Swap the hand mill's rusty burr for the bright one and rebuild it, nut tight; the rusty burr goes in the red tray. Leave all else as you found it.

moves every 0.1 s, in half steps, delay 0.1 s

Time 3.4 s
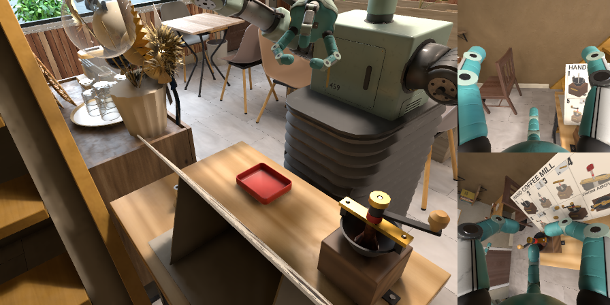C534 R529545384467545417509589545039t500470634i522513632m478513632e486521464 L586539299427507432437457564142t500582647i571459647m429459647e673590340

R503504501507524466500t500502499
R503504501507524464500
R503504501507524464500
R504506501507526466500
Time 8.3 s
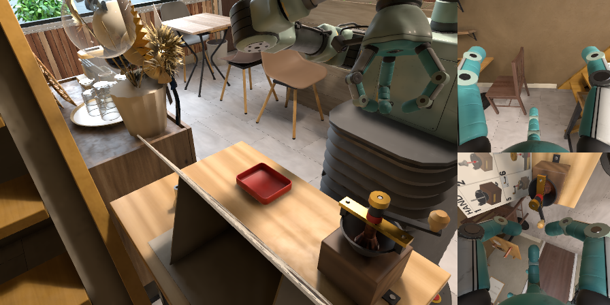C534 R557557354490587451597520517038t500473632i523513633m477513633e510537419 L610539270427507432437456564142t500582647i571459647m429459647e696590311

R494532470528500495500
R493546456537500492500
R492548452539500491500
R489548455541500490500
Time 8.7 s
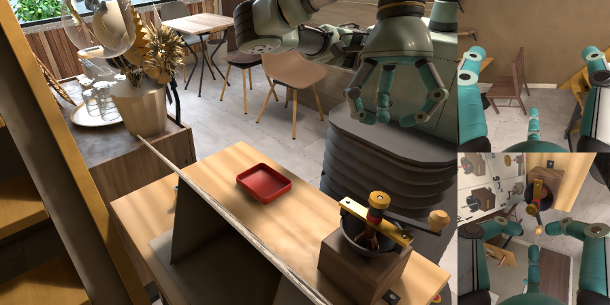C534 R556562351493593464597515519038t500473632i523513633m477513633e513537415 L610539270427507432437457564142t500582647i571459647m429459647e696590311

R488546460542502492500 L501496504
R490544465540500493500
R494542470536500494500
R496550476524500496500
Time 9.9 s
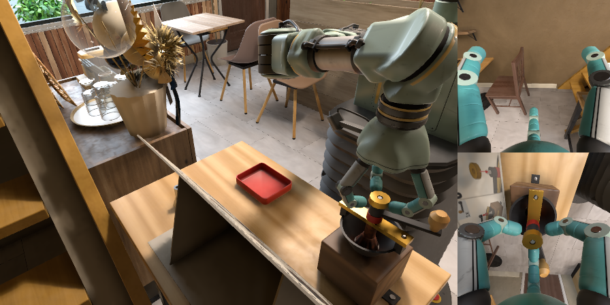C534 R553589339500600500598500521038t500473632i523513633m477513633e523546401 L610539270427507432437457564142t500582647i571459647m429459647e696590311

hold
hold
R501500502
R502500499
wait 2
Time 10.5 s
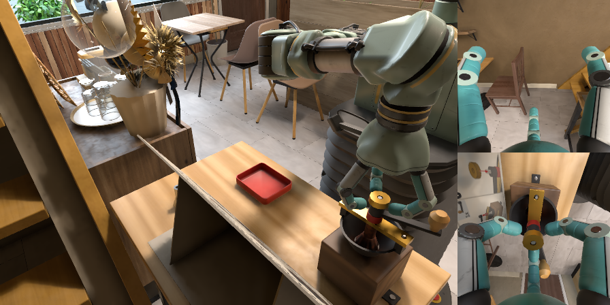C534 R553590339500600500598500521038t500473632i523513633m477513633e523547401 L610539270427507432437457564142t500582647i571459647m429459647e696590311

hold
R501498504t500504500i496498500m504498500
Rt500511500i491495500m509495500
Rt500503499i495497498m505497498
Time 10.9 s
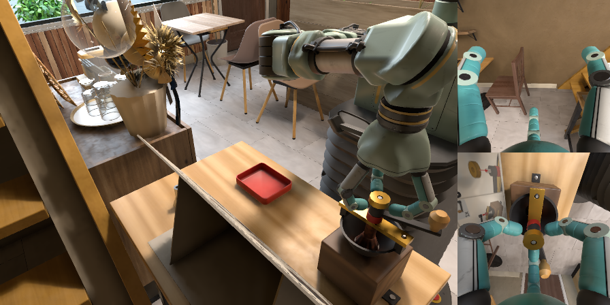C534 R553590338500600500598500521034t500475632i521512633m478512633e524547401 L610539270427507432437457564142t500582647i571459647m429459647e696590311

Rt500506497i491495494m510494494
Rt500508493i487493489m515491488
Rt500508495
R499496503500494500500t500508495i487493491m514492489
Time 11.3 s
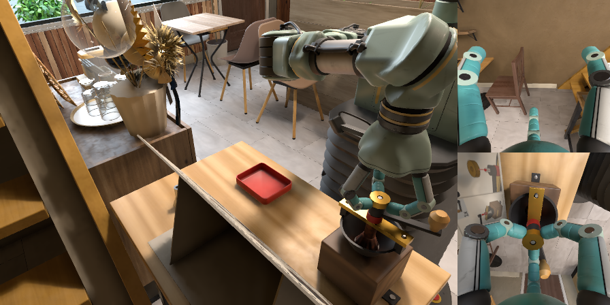C534 R554590338500600500598500521023t500480630i516509630m482510631e524547400 L610539270427507432437457564142t500582647i571459647m429459647e696590311

R499494503499456498500i488493492m514492490e502500499
R499494503499414498500
R499494503500386500500t500506497i490493493m512493492
R499494504498376501500t500504498i493494495m510494494
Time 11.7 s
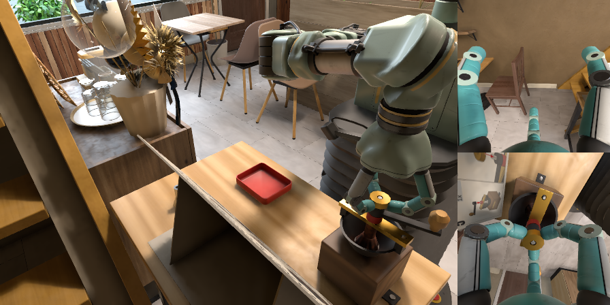C534 R554590338501600500586499551023t500481630i516510630m483510631e523547401 L610539270427507432437457564142t500582647i571459647m429459647e696590311

R499494504498372501500t500505497i491493494m512493492
R499494504499372498500t500507496i489493492m513493491
R501494502500372500500t500508495i488493492m514493490e508484499
R501494502500372500500
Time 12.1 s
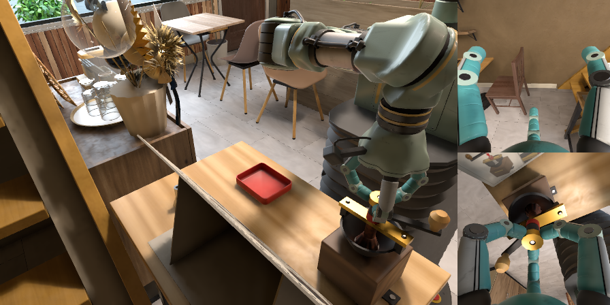C534 R553590338500600500525500597023t500480630i516509630m482510631e524542402 L610539270427507432437457564142t500582647i571459647m429459647e696590311

R501494504500372500500
R501494504500372500500
R501494504500372500500
R501494504500372500500
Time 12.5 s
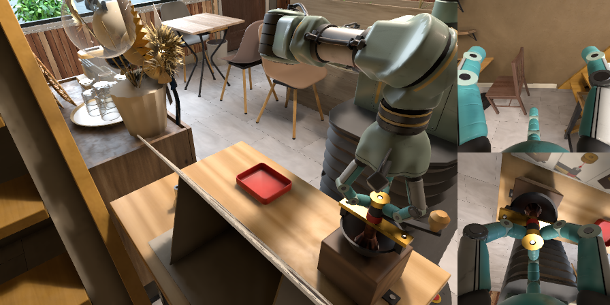C534 R553590338500600501448500586023t500480630i516509630m483510631e525539402 L610539270427507432437457564142t500582647i571459647m429459647e696590311

R502494506500372500500e508490499
R502494506499374498500
R502494506499372498500
R502494506500372500500
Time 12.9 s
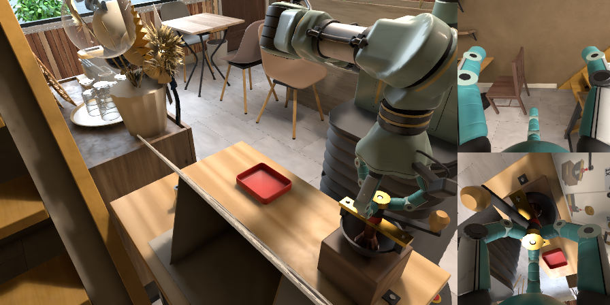C534 R553590338500600501403500524023t500480630i516509630m483510631e526536403 L610540270427507432437457564142t500582647i571459647m429459647e696590311

R502494506500372500500
R502494506500372500500
R500494506500372500500
R500494506500380500500
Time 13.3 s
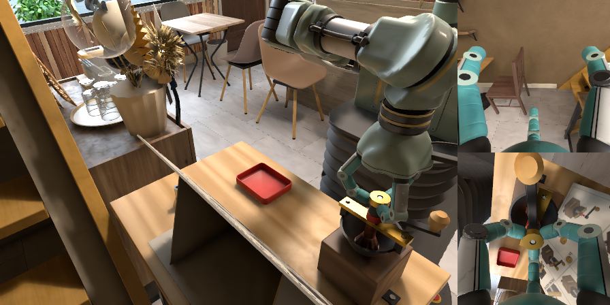C534 R553590338500600501415500448023t500480630i516509630m483510631e527534403 L610539270427507432437457564142t500582647i571459647m429459647e696590311

R500494506500416500500
hold
hold
hold
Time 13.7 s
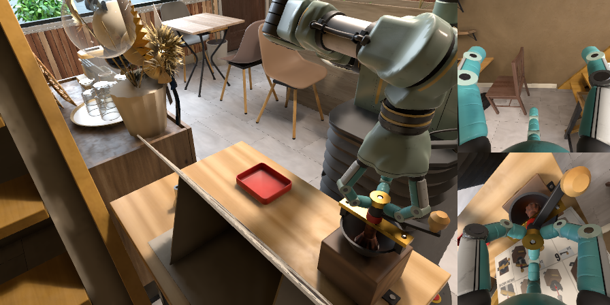C534 R554590338500600500448500415023t500480630i516509630m483510631e527532404 L610539270427507432437457564142t500582647i571459647m429459647e696590310

hold
R500494506500506500500t500504498i494496496m507496496
R500494506500516500500t500501500i499500500m501500500e499510496
R500496506500530500500t500498500i501501500m499501500
R500496506500550500500t500497500i501501500m498501500
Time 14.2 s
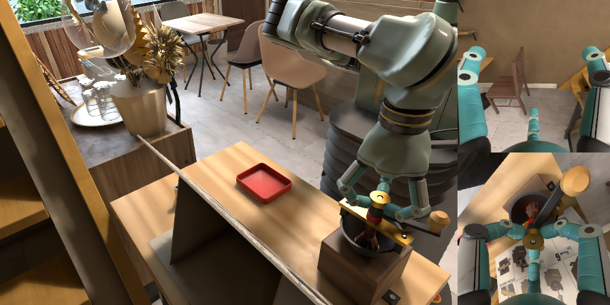C534 R554590338500600501446500416024t500480631i517510631m483511632e527532404 L610539270427507432437457564142t500582647i571459647m429459647e696590310

R500498506500580500500i501501499m498500499
R499498504500610500500
R499498503500628500500
R499498503500634500500
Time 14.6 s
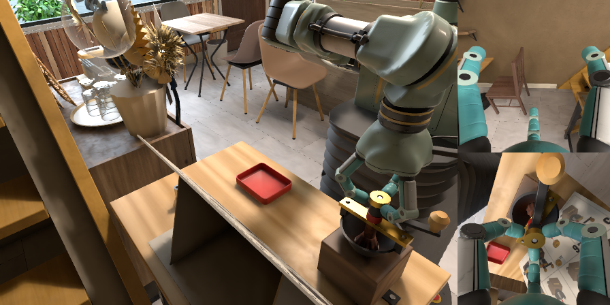C534 R554590338500600501415500447030t500477631i520511631m481512631e527534403 L610539270427507432437457564142t500582647i571459647m429459647e696590311

R501498504500634500500i498500499e498516494
R501498504498634501500i500501500m499500500
R501498504500634500500i501501501
R501496504501636502500e498520494
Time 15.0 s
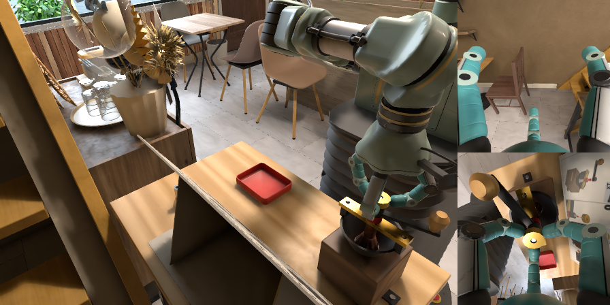C534 R553590338501600501404500527030t500477631i519511631m481512631e526536403 L610539270427507432437457564142t500582647i571459647m429459647e696590311

R501496504500636500500t500499501i501500501m499500501
R501498504500636500500i501500501
R499498503500634500500t500499501
R501498504500634500500
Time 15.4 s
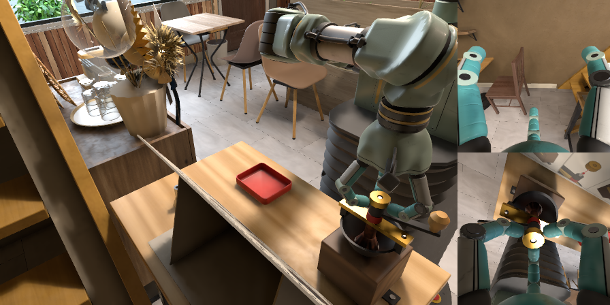C534 R554590338501600500456500590032t500476631i520512632m479512632e525539403 L610539270427507432437457564142t500582647i571459647m429459647e696590311

R501498502500634500500i501501501
R501498504500634500500t500499501e501524489
R501498504500636500500m499501501
R501498504500636500500
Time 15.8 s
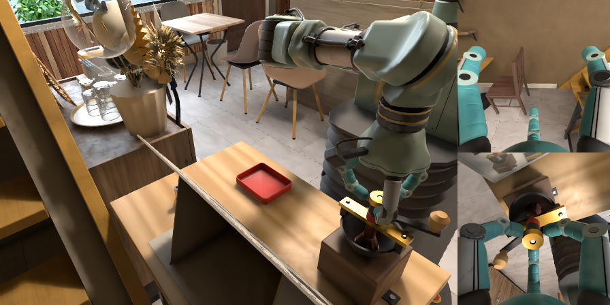C534 R553590338501600500536500593033t500475632i521512633m479512632e524542402 L610539270427507432437457564142t500582647i571459647m429459647e696590311

R501496504500636500500
R501498504500634500500e502528489
R501498504500634500500
R501498502500634500500
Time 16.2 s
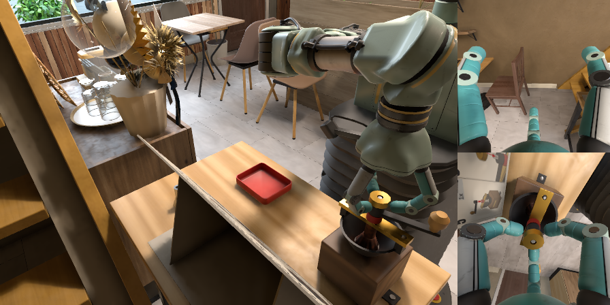C534 R553590338500600499594500535034t500475633i521513633m478513633e523546401 L610539270427507432437457564142t500582647i571459647m429459647e696590311

R501498502502634499500
R501498504502634499500e508510491
R501498504500636500500e505500496
R499496504500636500500
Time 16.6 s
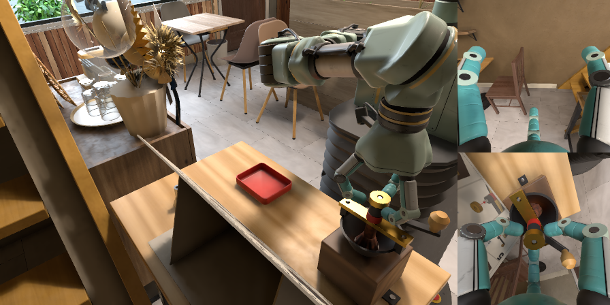C534 R554590338500600500589500455034t500475633i521513633m478513633e524550400 L610539270427507432437457564142t500582647i571459647m429459647e696590311

R499496503500636500500e503504497
R501498502500626500500
R501498502500588500500
R501498504500544500500
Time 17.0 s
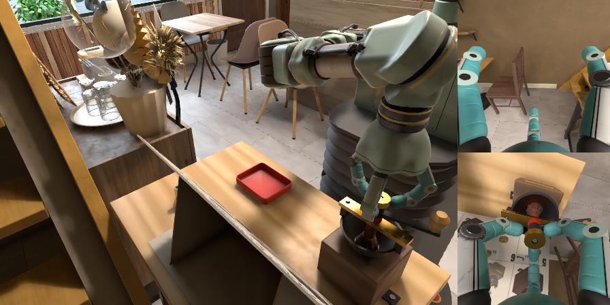C534 R553590338500600500527500404034t500475633i521513633m478513633e524550399 L610539270427507432437457564142t500582647i571459647m429459647e696590311

hold
hold
hold
Rt500505500i496497500m504497500
Rm505497500
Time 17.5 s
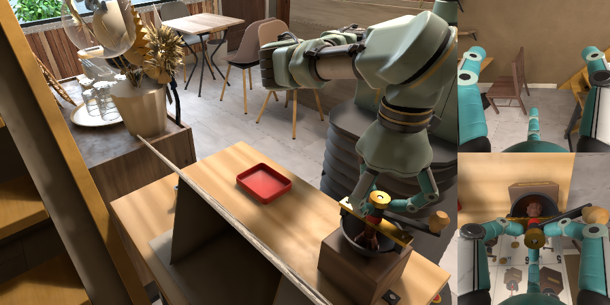C534 R553590338500600500508500400034t500475633i521513633m478513633e524551399 L610539270427507432437457564142t500582647i571459647m429459647e696590311

Rt500505500i496497500
Rt500504500i500500499m505497499
Ri500500499m500500499
Rt500502498i493496496m507496496
Rt500505495i487493492m511494492
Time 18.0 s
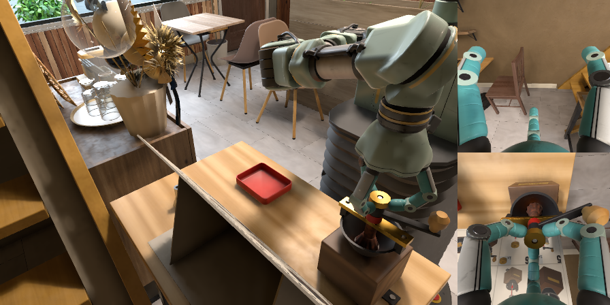C534 R553590338500600500508500400026t500481633i520511633m482510633e524551399 L610539270427507432437457564142t500582647i571459647m429459647e696590311

Rt500506495i486492492m513493492
R501496504500492500500i488493493
R501496504500456500500
R501496504498412501500m512495493
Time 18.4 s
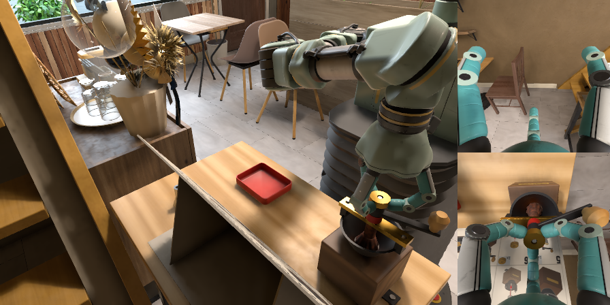C534 R553590338500600500511500401023t500481631i517510632m483509632e524551399 L610539270427507432437457564142t500582647i571459647m429459647e696590311

R501496504498382501500
R501496504500372500500
R501496504500370500500t500507495i487492491m514494491
R502496506500370500500t500508495i485491490m516494490
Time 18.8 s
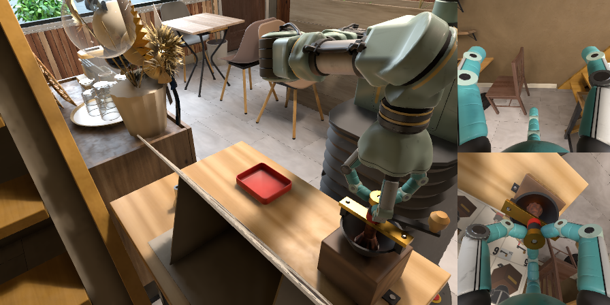C534 R553590338500600500572500431023t500481631i517510632m483508632e524547400 L610539270427507432437457564142t500582647i571459647m429459647e696590311

R502496506500370500500t500509494i485491489m517494489
R502494506500370500500t500509495e505484503
R502494506500370500500i485491490
R502496506500370500500
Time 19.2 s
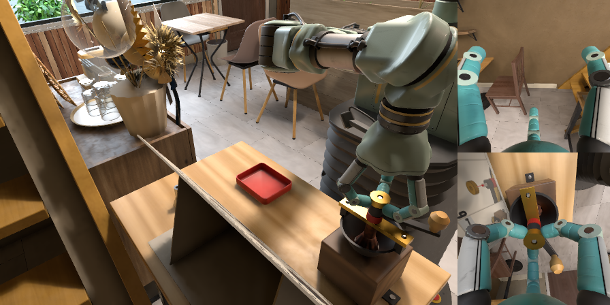C534 R554590338500600500600500504022t500481631i517510632m483508632e524543401 L610539270427507432437457564142t500582647i571459647m429459647e696590311

R500494506500370500500
R500496506500370500500
R500494506499370498500
R500496506499370498500
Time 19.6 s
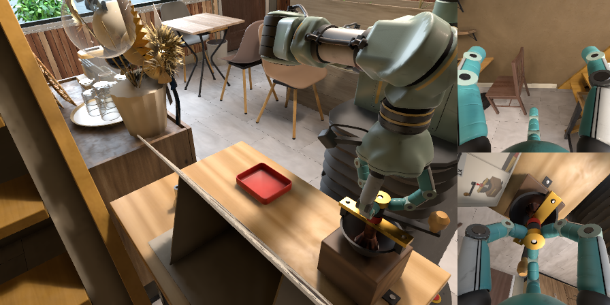C534 R554590338500600500566500575022t500481631i517510632m483508632e525539402 L610539270427507432437457564142t500582647i571459647m429459647e696590311

R500496506497368499500
R499496504498368501500e506490500
R499496504498370501500
R499496504500370500500
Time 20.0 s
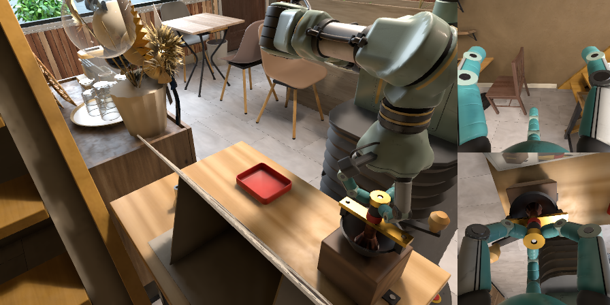C534 R554590338500600500491500600022t500481631i517509632m483508632e525536403 L610539270427507432437457564142t500582647i571459647m429459647e696590311

R499496504500370500500
R499496504500370500500
R499496504500370500500
R499496504500370500500
